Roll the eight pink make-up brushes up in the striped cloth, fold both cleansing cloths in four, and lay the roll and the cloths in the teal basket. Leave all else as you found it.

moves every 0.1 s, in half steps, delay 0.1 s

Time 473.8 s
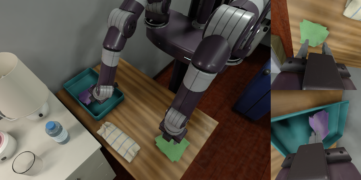C553 R441685376457582539440442555003e488582388 L535673314506600507424500565049e553554336

R522516482496500498500
R522516482497500496500
R522516482497500496500
R522514482496500496500
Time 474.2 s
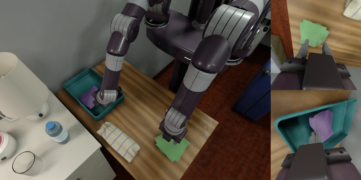C553 R445689372459583538439444556003e490586385 L535674314506600507424500565049e553554336

R522512482494500495500
R518508487496500496500
R513504491497500496500
R506502496
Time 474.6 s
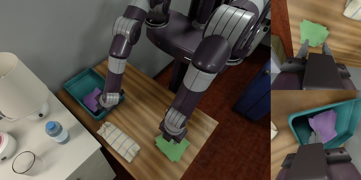C553 R449691368462585536437448558003e492587384 L535673314506600507424500565049e553554336

R502500501498500499500
hold
hold
hold
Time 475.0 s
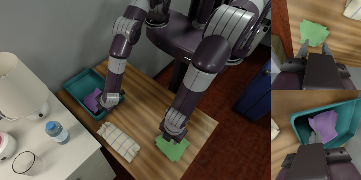C553 R449691368462586535437448558003e491587384 L535673314506600507424500565049e553554336

hold
hold
hold
hold
R501498503500500500511
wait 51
R502496501500500500495
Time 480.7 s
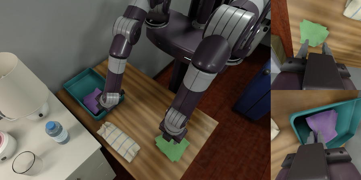C553 R449691368462586535437448558014e491587384 L535673314506600507424500565049e553554336

R503492499498500499500
R506484496497500496503
R510476494496500496500
R510472494493502492505
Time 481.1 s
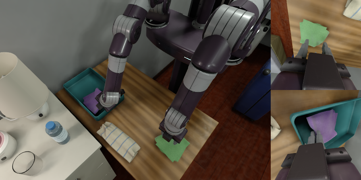C553 R450689367463587534436450558012e492583385 L535674314506600507424500565049e553554336

R509472496488502487500
R504476497486500484500
R500480500484500483500
R498482504483500480500
